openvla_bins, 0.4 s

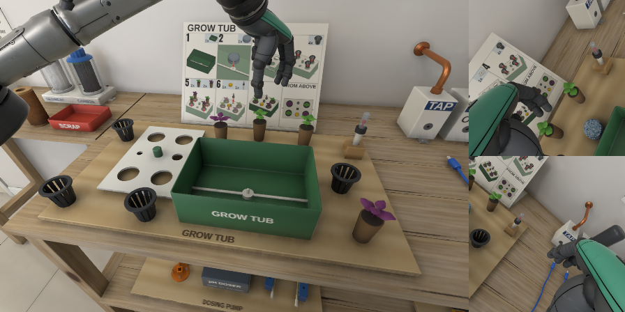R 360 -50 206, 2 77 64, 10 -63 77, 96, tips 15 -12 123, 21 106 124, 4 106 125, -13 107 122, -28 104 102. L 70 -138 444, 1 77 64, -67 48 -57, 61, tips 15 -9 124, 23 -85 126, 6 -86 125, -10 -40 66, -21 -39 59. Base. Head 6 29. Camera 390, -2 -77 -63

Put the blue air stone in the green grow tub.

128 128 128 128 128 128 255 128 128 128 128 128 128 128 128 128 128 128 128 128 128 128 143 157 159 129 169 164 142 128 129 128 128 128 128 129 128 128 128 128 127 128 129 128 128 128 128 128 128
